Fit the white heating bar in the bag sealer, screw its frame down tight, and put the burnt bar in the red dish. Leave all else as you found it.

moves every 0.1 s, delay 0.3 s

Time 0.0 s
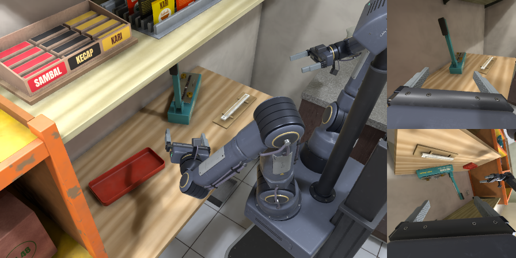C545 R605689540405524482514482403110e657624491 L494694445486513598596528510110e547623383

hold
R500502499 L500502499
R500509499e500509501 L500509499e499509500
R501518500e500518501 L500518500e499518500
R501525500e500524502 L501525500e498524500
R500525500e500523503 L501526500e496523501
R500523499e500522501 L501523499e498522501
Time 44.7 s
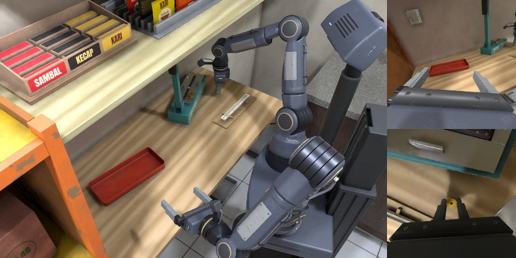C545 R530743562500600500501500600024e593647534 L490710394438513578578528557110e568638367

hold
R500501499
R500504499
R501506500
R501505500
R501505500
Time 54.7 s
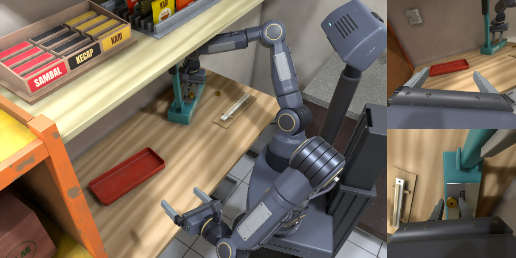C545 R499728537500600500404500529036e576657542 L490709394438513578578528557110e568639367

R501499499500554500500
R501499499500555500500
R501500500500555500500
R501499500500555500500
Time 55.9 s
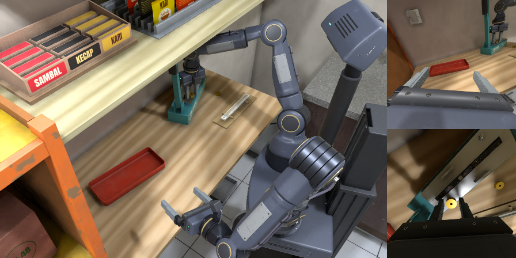C545 R499728537500600500587500549036e575650532 L490710394438513578578528557110e568638367

R501499500500470501494
R501499500500449500500e502505510
R501499500500444500500
R501499500500444500500
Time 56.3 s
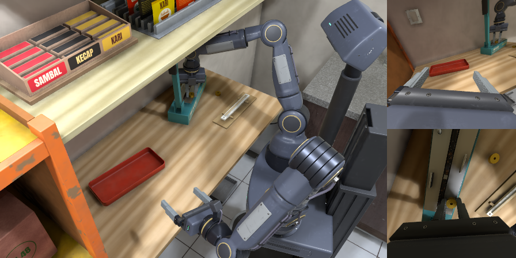C545 R499728537500600500599500512024e574649530 L490710394438513578578527557110e568638367

R501499500500444500500
R501499500500445500500
R501499500500443500500
R501499500500445500500
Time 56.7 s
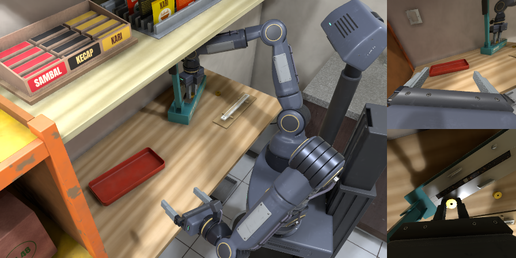C545 R499728537500600500562500579024e575651533 L490710394438513578578528557110e568638367

R501499500500446500500e502507510
R501499500500444500500
R501499500500444500500
R501499500500444500500
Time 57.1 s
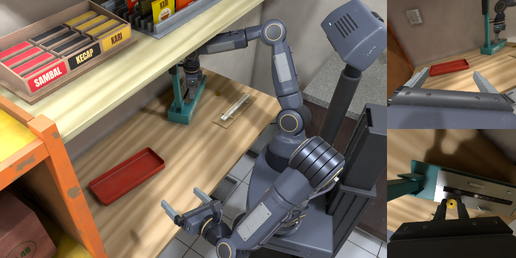C545 R499728536500600500486500599024e575652536 L490710394438513578578527557110e568638367

R501499500500445500500
R501499500500445500500e501508511
R501499500500444500500
R501499501500445500500
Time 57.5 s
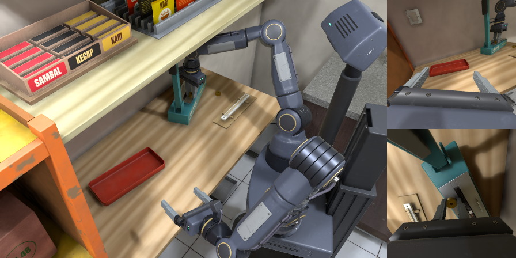C545 R499728536500600500420500560024e576655540 L490709394438513578578528557110e568638367

R501499501500444500512
R501499501500445500500
R501499501500447500500e500510510
R501499499500467500500
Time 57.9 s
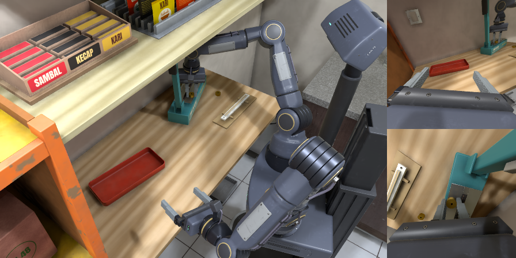C545 R499728536500600500401500485024e576658544 L490710394438513578578528557110e568638367

R501499499500487500500
hold
hold
hold
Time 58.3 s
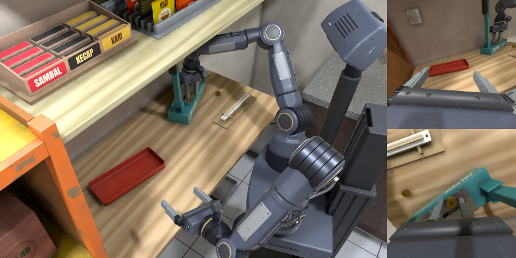C545 R499728537500600500427500432036e576661547 L490710394438513578578527557110e568638367

hold
R501500500500522500500
R501500500500544500500
R501499499500554501500
R500499499500555501500
R501499500500555500500e499494493
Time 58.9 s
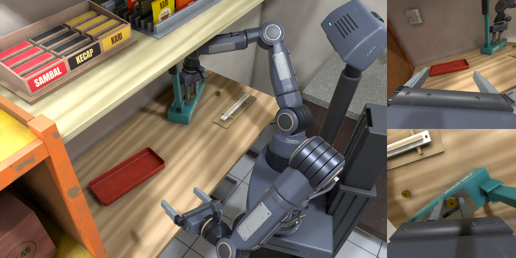C545 R499728537500600500420500440036e576661546 L490710394438513578578528557110e568638367

R501499500500555500500
R501499500500555500500
R501499499500556500500
R500499500500556500500
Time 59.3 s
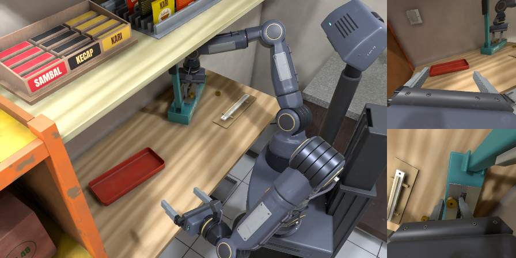C545 R499728537500600500401500515036e576657542 L490709394438513578578528557110e568638367

R501499500499556500500
R501499500499554500500e499496494
R501499500500556500500
R501500500500556500500
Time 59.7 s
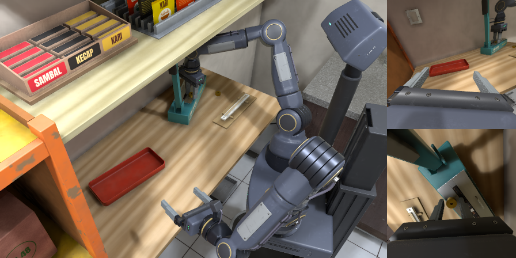C545 R499728537500600500441500581036e576654538 L490710394438513578578528557110e568638367

R501499500500556500500
R501499499500555500500
R501499499500556500500
R501500500500555500500e499498495
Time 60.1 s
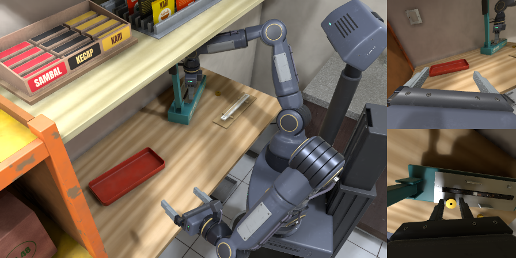C545 R499728537500600500517500599036e575652535 L490710394438513578578527557110e568638367

R501500500500554500485
R501499500500556500500
R501499499500548500500
R501499500500512500500
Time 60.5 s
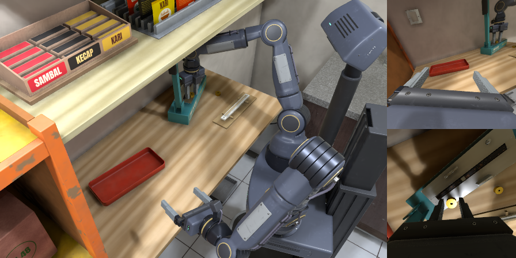C545 R499728537500600500582500558036e575650532 L490710394438513578578527557110e568638367

R501499500500471500500
R501499500500448500494
R501499500500445500500
R501499500500444500500e502505511
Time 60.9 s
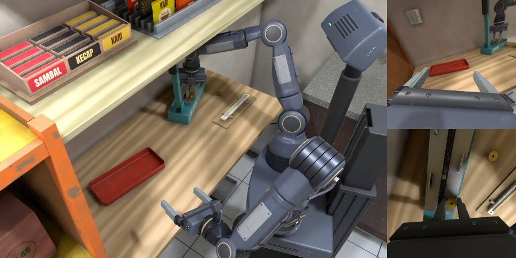C545 R499728536500600500600500505025e574649530 L490709394438513578578528557110e568639367

R501499500500444500500
R501499500500444500500
R501499500500443500500
R501499500500444500500
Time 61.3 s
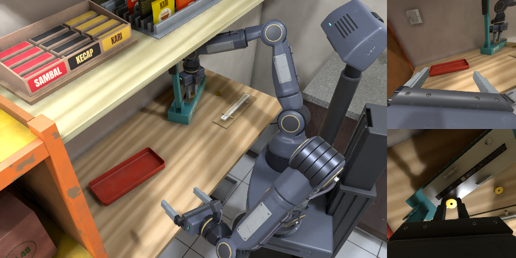C545 R499728536500600500569500573024e575650533 L490709394438513578578528557110e568638367

R501499500500444500500
R501499500500445500500
R501499500500445500500e501508511
R501499500500444500500
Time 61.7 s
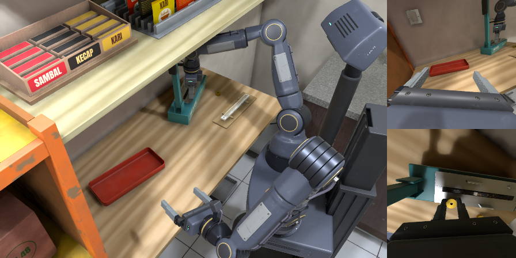C545 R499728536500600500495500600024e575652536 L490710394438513578578527557110e568638367

R501499500500445500500
R501499500500444500500
R501499500500444500500
R501499500500445500500
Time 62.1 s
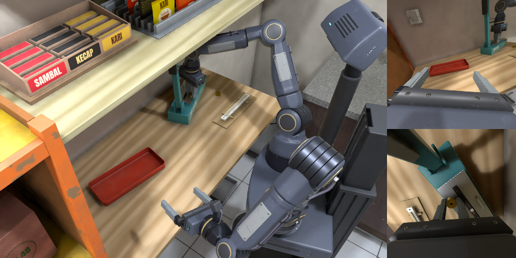C545 R499728536500600500426500567024e576655540 L490710394438513578578527557110e568638367

R501499500500444500512e500510511
R501499500500444500500
R501499500500448500500
R501499500500467500500
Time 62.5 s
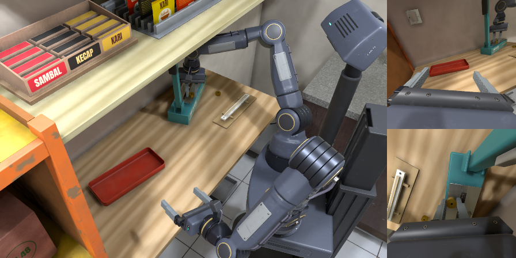C545 R499728536500600500400500494024e576658543 L490709394438513578578528557110e568638367

R501500500500487500500
hold
hold
R501499499
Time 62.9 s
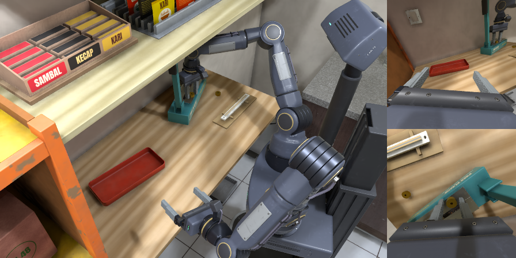C545 R499728537500600500426500433036e576661547 L490709394438513578578528557110e568638367

hold
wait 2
R501499500500522500500
R501499500500544500500
R501499500500555500500e500493492
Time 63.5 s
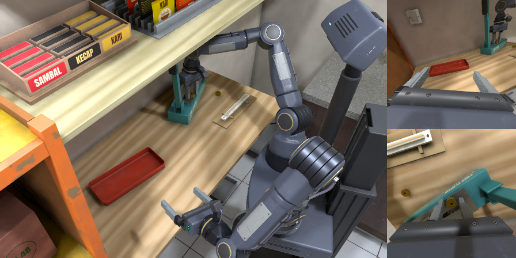C545 R499728537500600500427500431036e576661547 L490710394438513578578528557110e568638367

R500499499500555500500
R501500500500556500500
R501499499500556500500
R501499500500555500500
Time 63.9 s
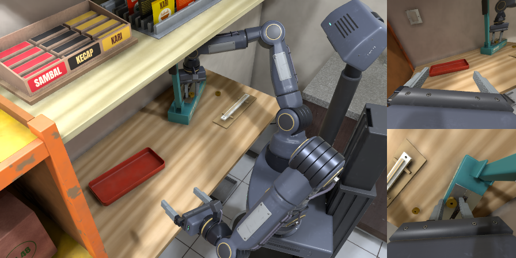C545 R499728537500600500401500483036e576659544 L490710394438513578578527557110e568638367

R501499500500555500500
R501499500500556500500e500495494
R501499499500555500500
R501500499500555500500
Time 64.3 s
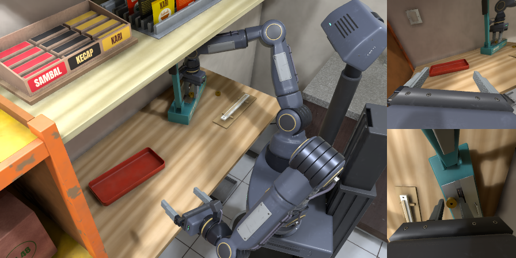C545 R499728537500600500420500560036e576655540 L490709394438513578578528557110e568638367

R501500500500556500500
R501499500500555500500
R501499500500557500500
R501499500500555500500
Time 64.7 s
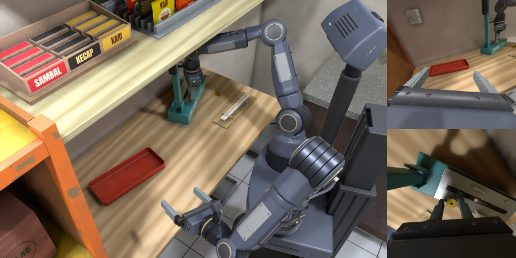C545 R499728536500600500485500599036e575653537 L490710394438513578578528557110e568638367

R501499500500555500500
R500499500500555500500e499498495
R501499500500556500485
R501500500500555500500
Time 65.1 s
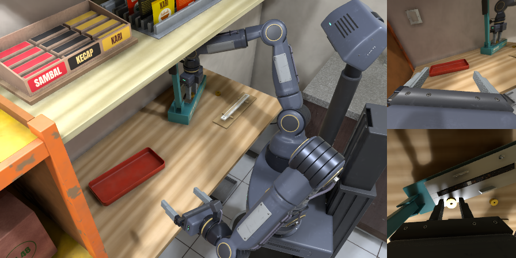C545 R499728537500600500561500579036e575651533 L490710394438513578578527557110e568638367

R501499499500548500500
R501499499500512500500
R501499500500471501500
R501499500500449501494
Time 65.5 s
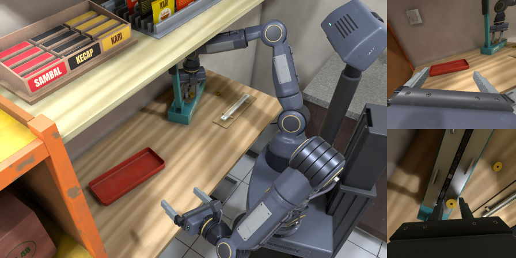C545 R499728537500600500599500512036e574649531 L490709394438513578578527557110e568638367

R501499500500445501500
R501499500500445501500e502505511
R501499500500444501500
R501499500500443501500
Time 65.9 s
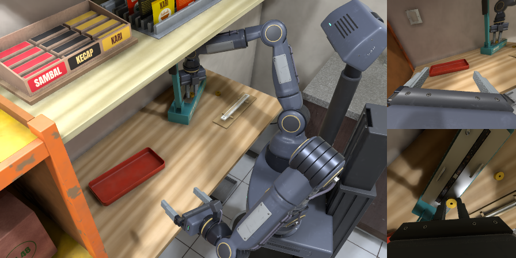C545 R499728536500600500587500549024e574649531 L490710394438513578578528557110e568638367

R500499500500445501500
R500499500500445500500
R500499500500444500500
R500499500500444500500
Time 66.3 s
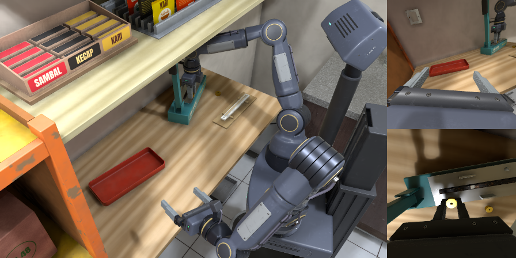C545 R499728536500600500525500597024e575651535 L490710394438513578578528557110e568638367

R501499500500444500500e502508511
R501499500500445500500
R501499500500444500500
R501499500500446500500
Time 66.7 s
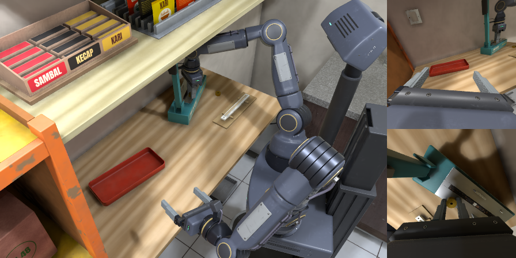C545 R499728537500600500449500586024e575653537 L490710394438513578578528557110e568638367

R501499499500445500500
R501499499500444500500
R501499499500444500511e500510511
R501499499500445500500
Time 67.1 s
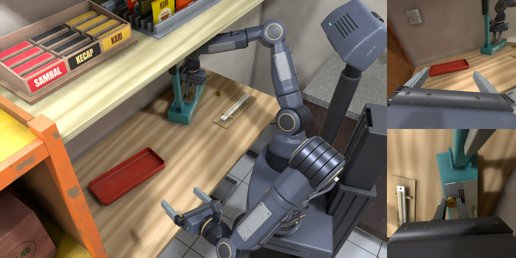C545 R499728537500600500403500524024e576656541 L490710394438513578578527557110e568638367

R501499499500448500500
R501499500500467500500
R501500500500487500500
hold
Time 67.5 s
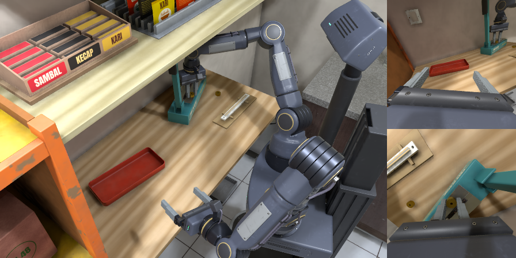C545 R499728536500600500415500447032e576660545 L490709394438513578578527557110e568638367

hold
hold
R501499500
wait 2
R501499500500522500500
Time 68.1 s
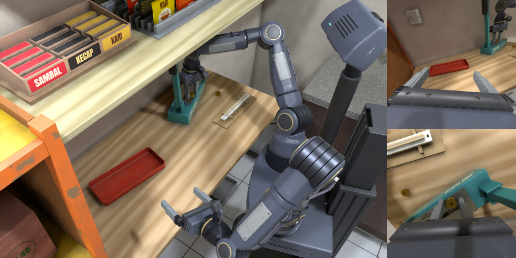C545 R499728536500600500427500431035e576661547 L490710394438513578578528557110e568638367

R501499500500544500500
R501499499500555500500
R501499499500555500500e499494493
R501500500500555500500
R501500500500556500500
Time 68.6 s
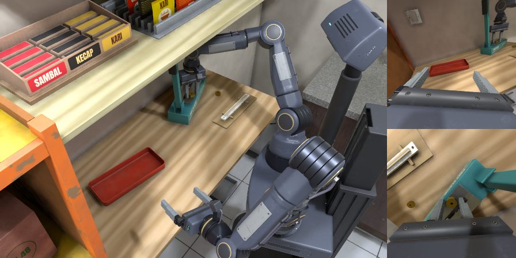C545 R499727537500600500406500465035e576659545 L490710394438513578578528557110e568638367

R501499500500556500500
R501499500500555500500
R500499500500555500500
R500499500500556500500
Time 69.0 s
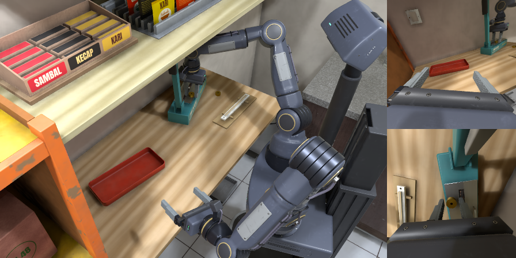C545 R499728536500600500409500542035e576656541 L490709394438513578578528557110e568638367

R501499499500557500500
R501499500500555500500e500496495
R501499500500556500500
R501500500500555500500
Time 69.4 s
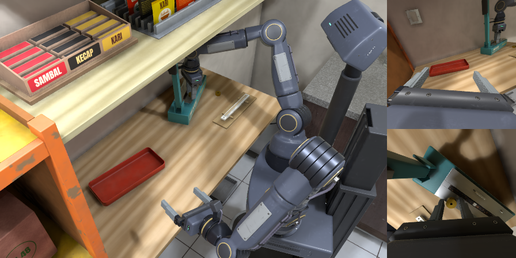C545 R499728537500600500467500594035e575653537 L490710394438513578578528557110e568638367

R501500499500555500500
R501499499500556500500
R501499500500555500500
R501499500500556500485
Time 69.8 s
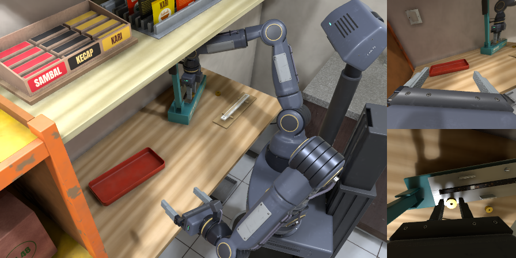C545 R499728536500600500544500590035e575651535 L490710394438513578578528557110e568638367

R501499500500555501500
R501499500500549501500e500498496
R501499500500511500500
R501500500500471500500
